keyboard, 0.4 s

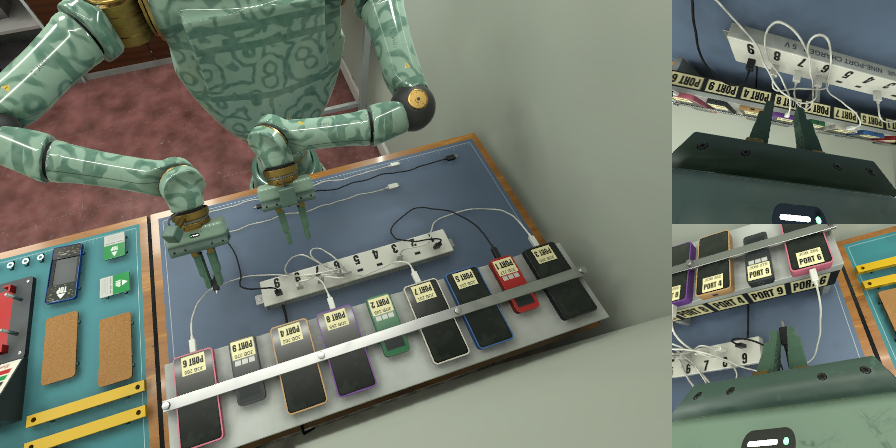R -258 682 236, 20 71 -68, -96 -1 -29, 11. L -89 675 334, 21 71 -67, 95 0 30, 29. Base. Camera 832, -1 88 47, 100 1 0

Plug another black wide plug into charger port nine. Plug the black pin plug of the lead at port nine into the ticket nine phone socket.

R> d32 f20 s40 x11 L> d31 r2 w9
